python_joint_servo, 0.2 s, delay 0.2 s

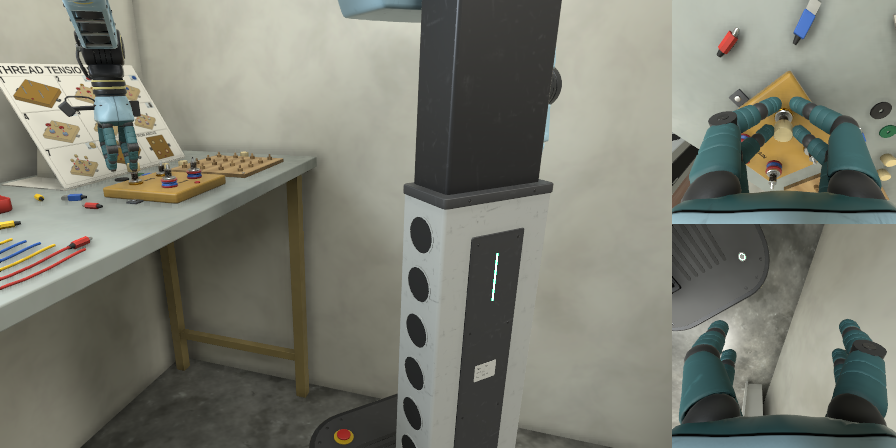R joints -12 5 -12 26 -51 -1 90, 134 -260 528, 22 -1 -98, 88 -42 20, 112, tips 19 -66 131, 19 66 131, -19 66 131, -19 -66 131. L joints -11 79 -14 92 77 -67 -166, 363 510 907, -1 0 -100, 99 17 -1, 7, tips 19 13 129, 19 -10 128, -19 -19 131, -19 17 130. Torso joints 829. Base. Camera -653 503 1076, 86 -40 -31, -42 -91 -1
right.servo_j([-0.202, 0.090, -0.217, 0.446, -0.897, -0.026, 1.568])
right.gripper.move(0.112)
right.move_thumb(0.019, -0.066, 0.131)
right.move_index(0.019, 0.066, 0.131)
right.move_middle(-0.019, 0.066, 0.131)
right.move_ring(-0.019, -0.066, 0.131)
left.servo_j([-0.184, 1.381, -0.240, 1.600, 1.352, -1.163, -2.893])
left.gripper.move(0.007)
left.move_thumb(0.019, 0.013, 0.129)
left.move_index(0.019, -0.010, 0.128)
left.move_middle(-0.019, -0.019, 0.131)
left.move_ring(-0.019, 0.017, 0.130)
torso.move(0.829)
base.move(0.000, 0.000, 0.000)

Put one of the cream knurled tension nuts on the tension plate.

right.servo_j([-0.202, 0.089, -0.213, 0.444, -0.900, -0.024, 1.566])
left.servo_j([-0.275, 1.429, -0.196, 1.646, 1.380, -1.117, -2.376])
left.gripper.move(0.035)
left.move_thumb(0.019, 0.026, 0.131)
left.move_index(0.019, -0.026, 0.131)
left.move_middle(-0.019, -0.026, 0.131)
left.move_ring(-0.019, 0.026, 0.131)
